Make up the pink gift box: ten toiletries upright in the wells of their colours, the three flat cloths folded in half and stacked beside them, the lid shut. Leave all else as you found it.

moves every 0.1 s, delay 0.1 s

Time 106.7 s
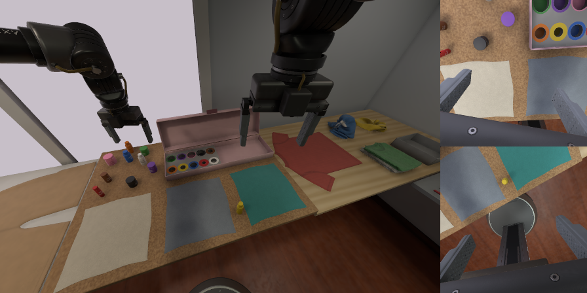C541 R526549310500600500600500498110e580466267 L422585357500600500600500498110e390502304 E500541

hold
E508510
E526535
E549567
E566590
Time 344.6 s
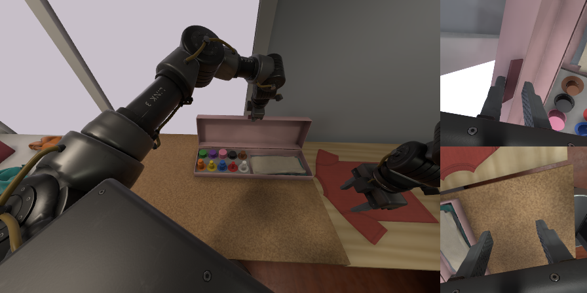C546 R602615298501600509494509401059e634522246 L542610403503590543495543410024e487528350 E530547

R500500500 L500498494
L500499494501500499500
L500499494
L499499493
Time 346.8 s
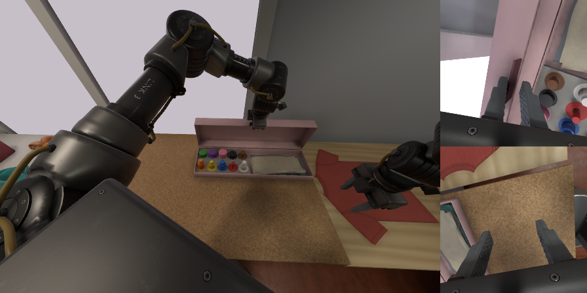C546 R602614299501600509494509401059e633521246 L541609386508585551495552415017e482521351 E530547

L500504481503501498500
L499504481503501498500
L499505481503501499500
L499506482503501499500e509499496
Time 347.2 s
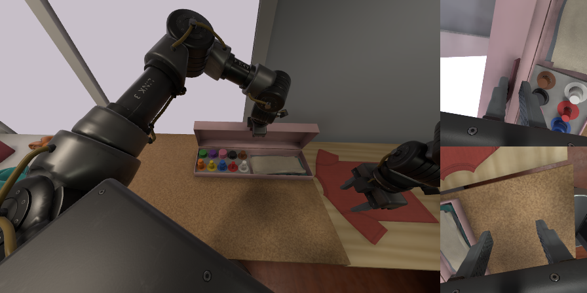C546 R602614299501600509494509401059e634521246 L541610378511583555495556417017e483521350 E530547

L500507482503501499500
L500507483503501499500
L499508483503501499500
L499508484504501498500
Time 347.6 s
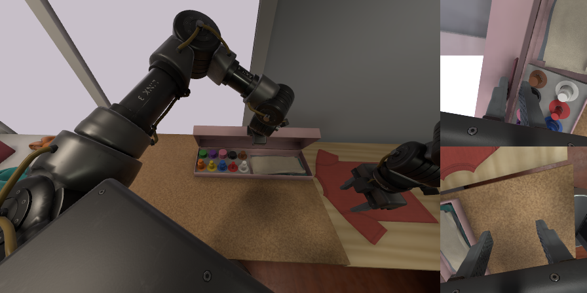C546 R602615299501600509494509401059e633522246 L540613371513580559495560420017e487522349 E530547

L499509484504501498500
L499509486503501499500e517500490
L500510486503501499500e520495486
L500509488503500499500e518498488
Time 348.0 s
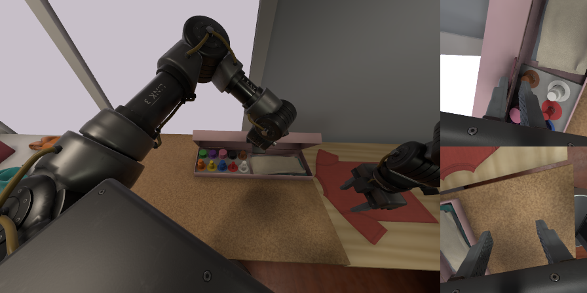C546 R602615299501600509494509401059e634522246 L540617365516576562495564423017e493522345 E530547

L500509488502500499500e515504492
L499508490502501499500
L499508492
L499505496501500500500
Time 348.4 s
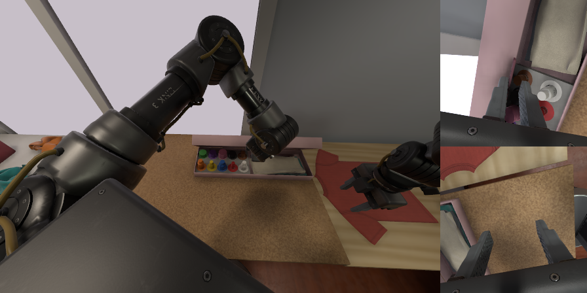C546 R602615299501600509494509401059e633522246 L540621360518574565496567425017e498525342 E530547

hold
hold
hold
L500498502500500500513
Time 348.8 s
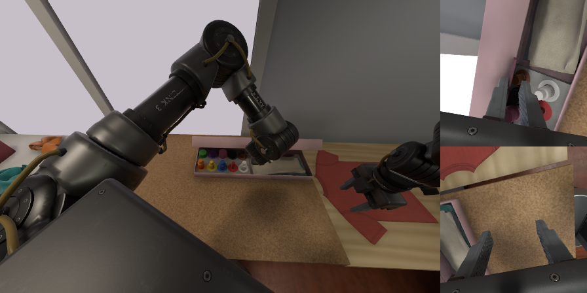C546 R602615299501600509494509401059e633522246 L540621360518574565496567426017e499525342 E530547

L500496504500500500531
L500493507
L500493508500500500540
L500492509500500500536
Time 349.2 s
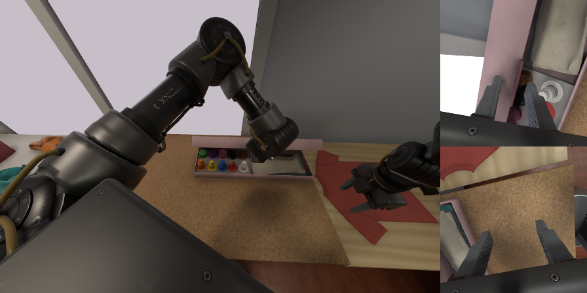C546 R602615299501600509494509401059e633522246 L540619362518574565496567426047e497523343 E530547

L500493508
L500495505
L500498503
L500503504
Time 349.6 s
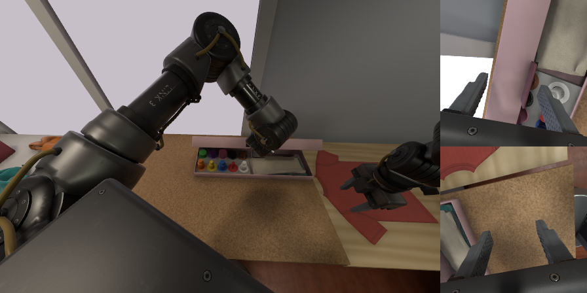C546 R602615299501600509494509401059e634522246 L540617364518574565496567426068e495522344 E530547

L500507508
L499510510
L499510509500500500497
L500507503
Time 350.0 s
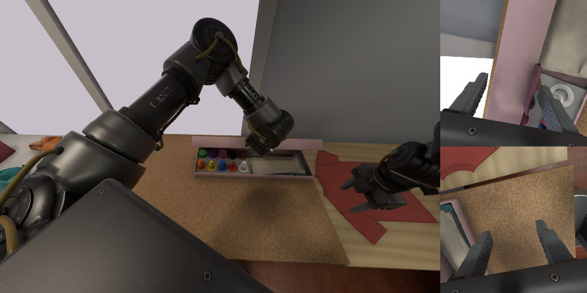C546 R602615299501600509494509401059e634522246 L540621368517574565496567426068e493525346 E530547

L501505496
L500505491
L500507488
L499509486500501499500
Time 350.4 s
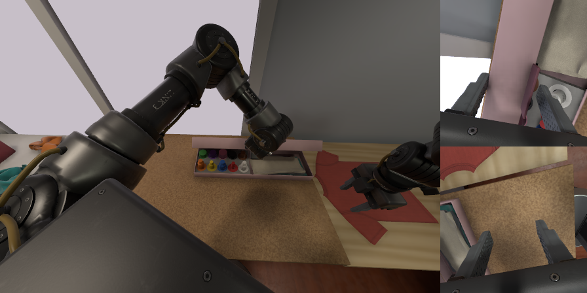C546 R602615299501600509494509401059e633522246 L540623365518573565496567426065e496527345 E530547

L499510485500501499496
L499510486
L499511485
L499512486501501499500
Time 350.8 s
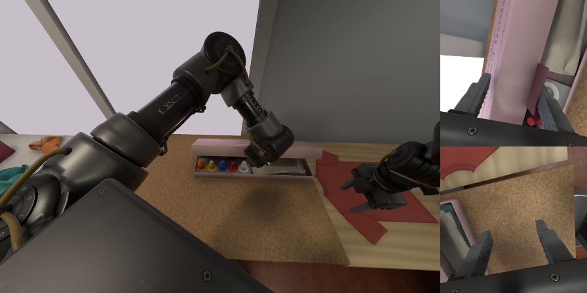C546 R602615299501600509494509401059e634522246 L540627359519573565496567426061e500531343 E530547

L500512486e514509492
L499514487e513508492
L500514487500500500497
L500516488500500499500
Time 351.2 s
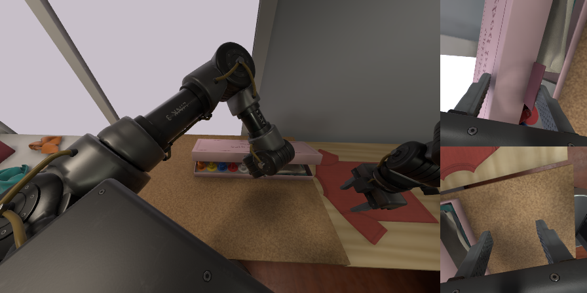C546 R602614299501600509494509401059e633521246 L539632354520573566496568427061e505535340 E530547

L500516489500501499500
L500518491
L500518494499501499508
L500519495498501499506
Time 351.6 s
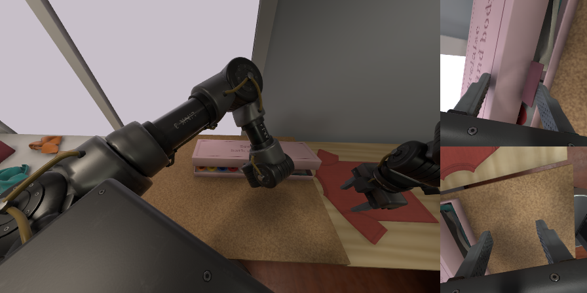C546 R602614299501600509494509401059e634521247 L539639351522571567496569428062e510541338 E530547

L500519497
L500519499
L499517500
L499513502
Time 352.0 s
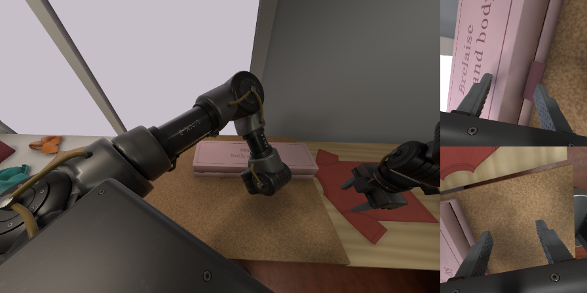C546 R602614299501600509494509401059e633521246 L539645349522572566496568427058e510547337 E530547

L499508498
L500499499500500500500
hold
hold
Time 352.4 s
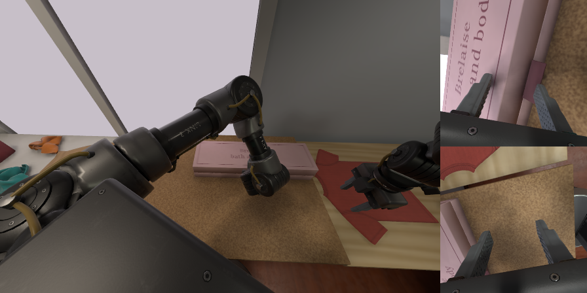C546 R602614299501600509494509401059e633521246 L539646349522571566496569427058e510548337 E530547

hold
hold
R500500499500500500540 L498494495
R500500500500500500540 L496488489500500500503
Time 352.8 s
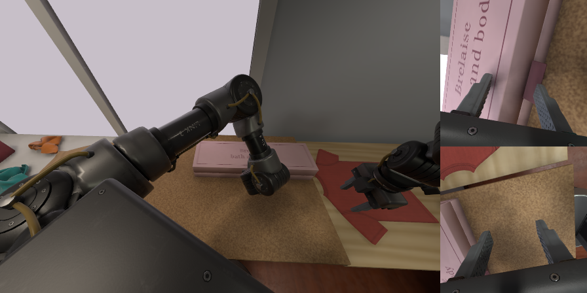C546 R602614299501600509494509401059e634521246 L539646348522572566496568427058e510548337 E530547

R500500500500500500540 L495481482e516478482
R500500500500500500540 L493477478499500500508e519469476
R500499499500500500535 L490474475496499502500
L489474473491498504511e497463494
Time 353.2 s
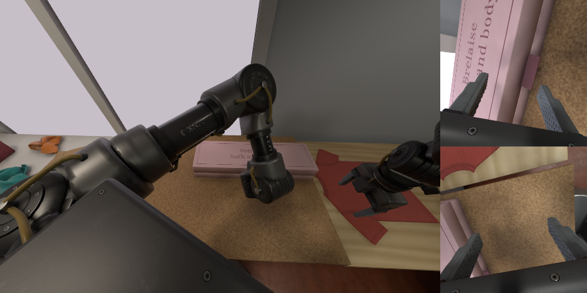C546 R602614299501600509494509401103e633521246 L536637340522573564496566425068e515537330 E530547

L488475474486498505500e484459505
L487475474484498505510
L486475473483498506500
L487475472482498506510
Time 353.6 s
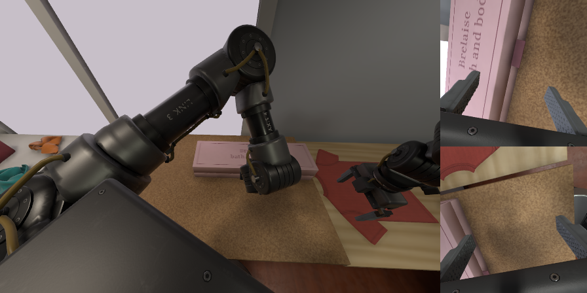C546 R602615299501600509494509401110e634521246 L530627329514586549494550414089e508522333 E530547

L487475472482497506500
L487475473483497506508
L488477475485498505500
L491480479487498504503
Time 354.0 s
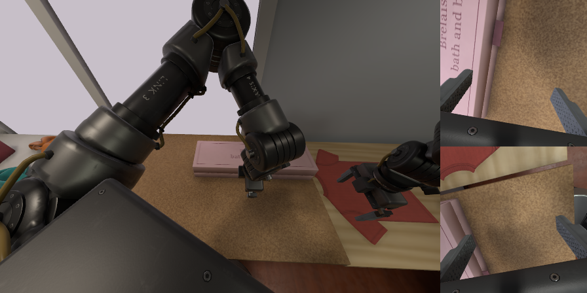C546 R602614299501600509494509401110e634521246 L525617319506596529494529404107e496512338 E530547

L493485483489499504500
L495489488492499503500
L497494493
L499498498498500501500
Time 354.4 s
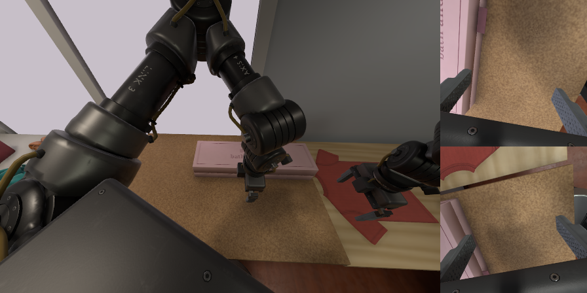C546 R602614299501600509494509401110e634521246 L522612313501598518494518402110e491509340 E530547

hold
hold
hold
hold
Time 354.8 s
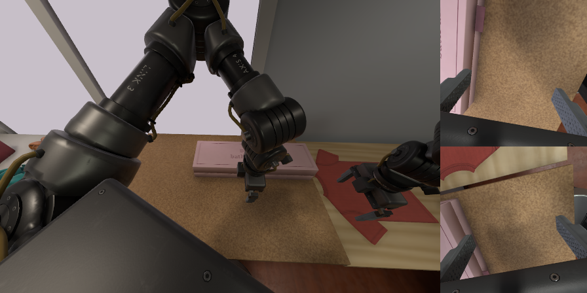C546 R602614299501600509494509401110e633521246 L522612313501599517494517402110e490509340 E530547

hold
L499500500
hold
hold
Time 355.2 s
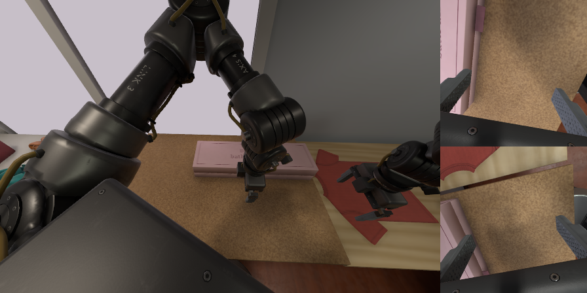C546 R602614299501600509494509401110e633521246 L522612314501599517494517402110e490509340 E530547

hold
hold
hold
hold
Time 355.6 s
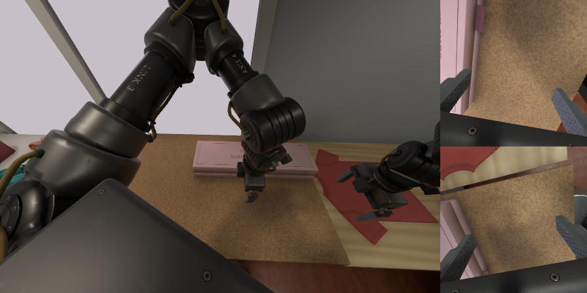C546 R602614299501600509494509401110e633521246 L522612314501599517494517402110e490509340 E530547

done
